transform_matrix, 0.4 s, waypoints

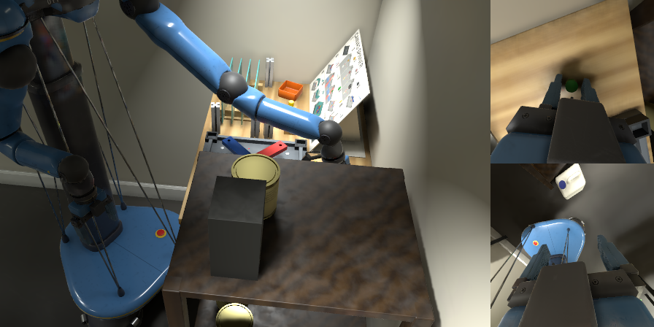R 233 -215 -10, 14 0 -99, 0 -100 0, 94. L 771 281 19, 34 -2 -94, -5 -100 0, 39. Base. Camera 1025 -688 1043, -39 62 -69, 84 55 2
right matrix: 0.990 0.003 0.144 0.233 0.003 -1.000 -0.001 -0.215 0.144 0.001 -0.990 -0.010; gripper: 0.094
left matrix: 0.938 -0.047 0.344 0.771 -0.044 -0.999 -0.016 0.281 0.345 -0.001 -0.939 0.019; gripper: 0.039
base: 0.000 0.000 0.000

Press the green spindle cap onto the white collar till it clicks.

right matrix: 0.990 0.003 0.144 0.232 0.003 -1.000 -0.001 -0.215 0.144 0.001 -0.990 -0.010
left matrix: 0.938 -0.047 0.343 0.771 -0.044 -0.999 -0.016 0.281 0.344 0.000 -0.939 0.019; gripper: 0.013
